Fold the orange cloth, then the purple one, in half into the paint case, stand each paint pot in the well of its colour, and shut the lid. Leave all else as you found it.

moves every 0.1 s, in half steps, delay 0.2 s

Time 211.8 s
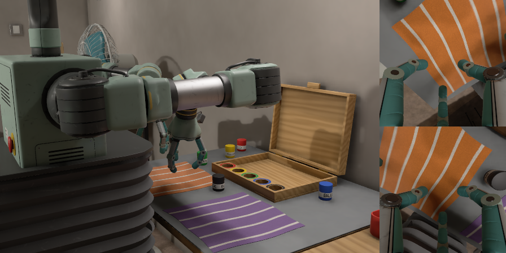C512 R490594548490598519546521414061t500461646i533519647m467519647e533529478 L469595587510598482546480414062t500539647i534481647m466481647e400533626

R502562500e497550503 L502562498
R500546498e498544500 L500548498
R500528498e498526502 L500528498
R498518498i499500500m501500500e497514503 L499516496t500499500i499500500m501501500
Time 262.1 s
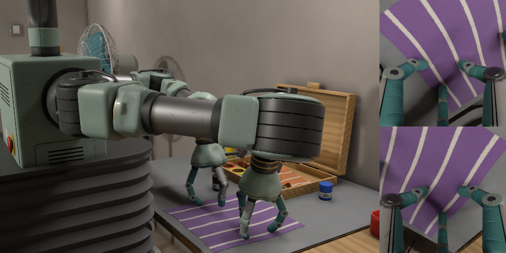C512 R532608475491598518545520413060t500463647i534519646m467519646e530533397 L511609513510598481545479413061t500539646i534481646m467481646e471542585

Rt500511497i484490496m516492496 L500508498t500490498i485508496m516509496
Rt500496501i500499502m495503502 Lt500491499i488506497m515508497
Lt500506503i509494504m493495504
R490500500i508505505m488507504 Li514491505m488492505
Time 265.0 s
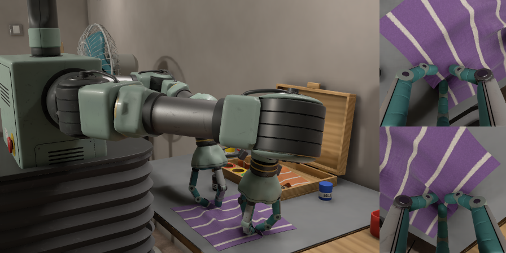C512 R532610475491598518545521413013t500482644i511506642m489506642e530533397 L511610513510598481545479413021t500519644i515492643m483491643e472543584

R499502496t500509497i492496497m508496497 L495498503t500497500i496501499m504502499
R498500498i492497497 L495498503t500497500i496501499m504502499
R498498498t500504499m506498498 Lm505502499
R498498498i493498498 L497498503t500496500i495502499
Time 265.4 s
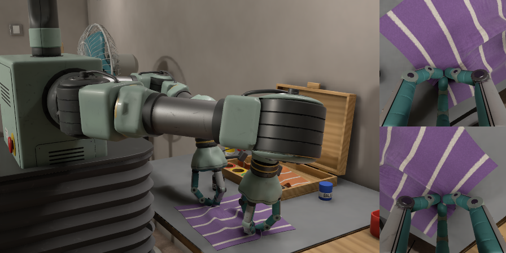C512 R532611475490598519545521413004t500487643i508503641m492503641e530533397 L511611513510598481545479413004t500512642i508497640m491496641e471543585

Rt500505498m507498497 L497498503t500496499m506502498
R498498498i492498497 L497498503t500495499i494502498m506502498
R498498498t500506498m507497497 Lt500494498i493502497m507503497
R498498498 L497498503
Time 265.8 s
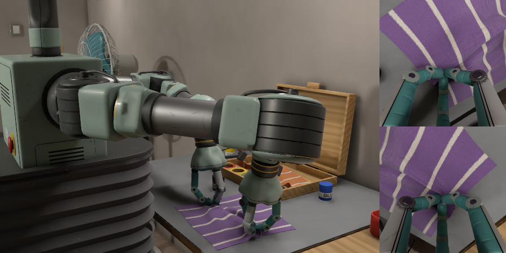C512 R532610475491598519545521413003t500487643i508502642m492503642e530533396 L511610513510598481545479413003t500512643i507497642m491497642e471543585

R498498498m508497497 Li493503497m508503497
Rt500506497i491497496 L495500505t500494497
R498498498m508497496 Lt500493497i492503496
R500498498t500507497m508497496 Li492503496m508503496
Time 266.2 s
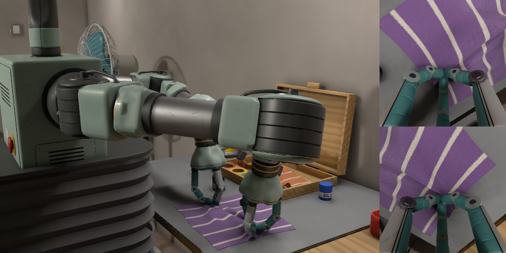C512 R532610474490598519545521413003t500488644i508502643m493502642e529533396 L511610514510598481545478413003t500512644i507497642m492497643e471543586

L497498503
R498496498 Lm509503496
R498490498i490497495m509497496 L497492503
R499484496 L495484505i491503496
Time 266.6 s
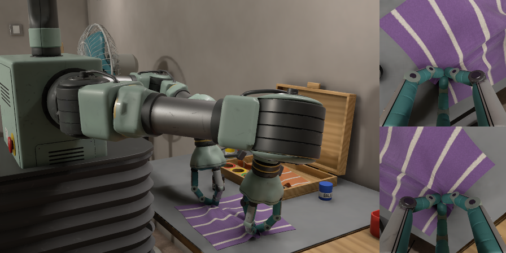C512 R532610474490598519545521413003t500488644i508502643m493502643e529533396 L511610514510598481545478413003t500512644i507498642m492497643e471543586

R498478498t500507497 L495478503t500492496
R498474500m509496495 L495474503e500492502
R498468502t500508497 L496470501t500493497i491503495m510504495
R498462502m510496495 L498464502i491503495
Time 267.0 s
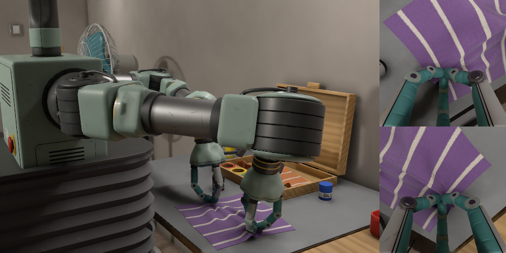C512 R533607473490598518545521413003t500488644i508502643m493503643e529532395 L510607515510598481545479413001t500509643i507498643m492497644e470541587

R498458500i489496495 L498458500
R498458500 L498458502t500495498i490503495
R498470500t500508496 L498470500m511504494
Ri488496494m511495494 L498484502
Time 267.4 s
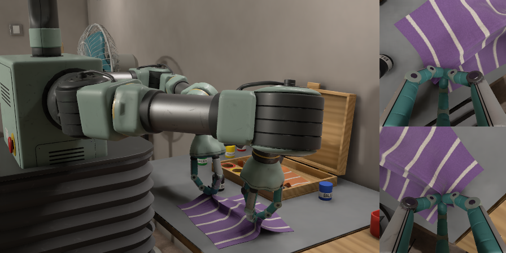C512 R533600473491598519545521413002t500489645i508502644m493503644e528529394 L510601515510598481545479413000t500508643i507499643m492497644e470537587

Lm511505494
hold
Rt500509496
R498494500 L496496501
R498484500 L496486501
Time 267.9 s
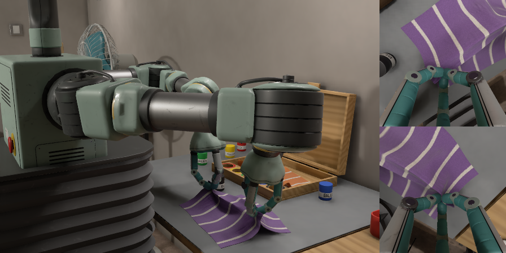C512 R533599473490598519545521413002t500489645i508502644m493503644e528529394 L511599515510598481545479413000t500507644i507499643m492497644e470536587

R498468502m511495494 L498468502m511504494
R498438502 L498438502i490503495
R498410502 L498412502m510504494
R499388504500500498500 L501388504
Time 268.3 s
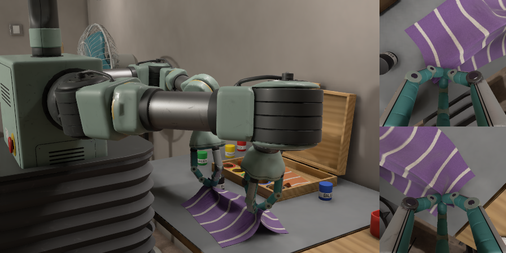C512 R533596473490598519545521413002t500489645i508502644m493503644e528528394 L510596515510598481545479413000t500508644i507499643m492497644e470534587

R503380513e500446510 L505380513
R521390537503500495500e511444535 L521390537503500497500
R540408564504500491500 L538410563506500493500
R557442586507498487500i489496494 L555444585506500489500
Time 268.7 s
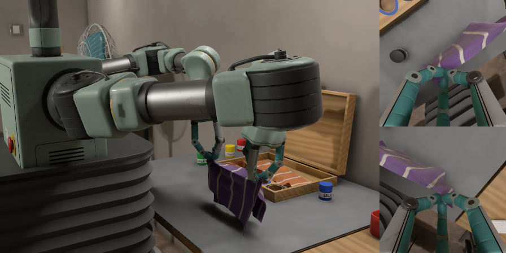C512 R534574476492598520545521413002t500489645i508502644m493503644e528517395 L512574517511598482545479413000t500507644i507499644m492497644e469518588

R565470598507498487500t500508496 L565472600507498487500
R570490603507498485500 L568492604507498485500
R570496605508500483500 L568496604510498484500
R570496605510500484500 L568496604510500484500
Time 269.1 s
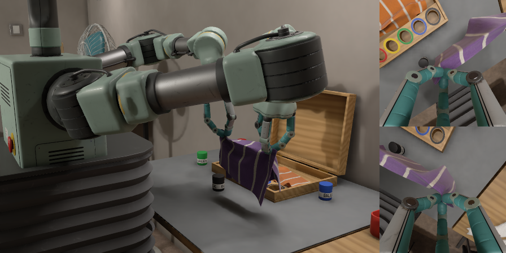C512 R544566490498597523547521415002t500489645i508502644m493503644e532513406 L522567532517597485544479413000t500507644i507499644m492497644e465513591

R570496605510500484500 L568496604510500484500
R570496605510498484500 L568496604510498484500
R570498605508498483500 L568498604510498484500
R570498605508498483500 L568498604508498483500
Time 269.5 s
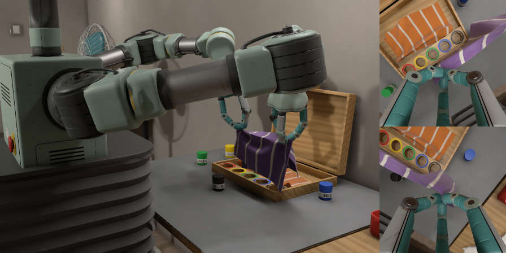C512 R558566510507596528550521416002t500489645i508502644m493503644e537512423 L536566551527596491542480412000t500507644i507499644m492497644e461513595

R572498605510500484500 L568498604508498483500
R572496603510500482500 L568498604510498484500
R570496603510500482500 L568498604510498484500
R570496603508498481500 L568498603510498484500
